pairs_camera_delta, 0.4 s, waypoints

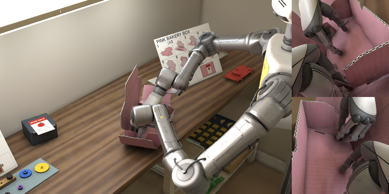R 25 127 1813, -2 85 52, -71 35 -61, 47, tips 12 8 134, 16 95 135, 7 47 79, -11 44 70. L -36 186 1700, -21 82 53, -9 52 -85, 0, tips 17 -41 134, 24 -53 135, 6 -54 134, -12 -55 131. Base. Camera 1063, 2 -86 -52

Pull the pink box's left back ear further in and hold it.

R: position x=+1 y=+11 z=+8 rotation rx=-0.1 ry=+0.6 rz=-0.3 grip=+5 thumb thumb_x=-1 thumb_y=-3 thumb_z=+0 index index_x=+0 index_y=+2 index_z=+0 middle middle_x=+0 middle_y=+0 middle_z=+0 ring ring_x=+0 ring_y=+0 ring_z=+0 | L: position x=-2 y=+13 z=+7 rotation rx=-0.3 ry=+0.2 rz=-0.8 thumb thumb_x=+4 thumb_y=-32 thumb_z=-15 index index_x=-5 index_y=+19 index_z=-9 middle middle_x=+0 middle_y=+8 middle_z=-4 ring ring_x=+0 ring_y=+3 ring_z=-1 | base forward=+0 left=+0 turn_left=+0.0
